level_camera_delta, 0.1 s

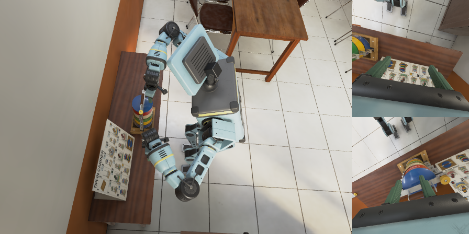R -24 1272 809, 0 100 1, -28 1 -96, 46. L -16 1317 481, 1 100 1, -4 1 -100, 100. Base. Camera 1586, 9 88 47, 100 -10 0

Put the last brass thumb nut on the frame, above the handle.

R499521550500483499500 L500500501500500500500
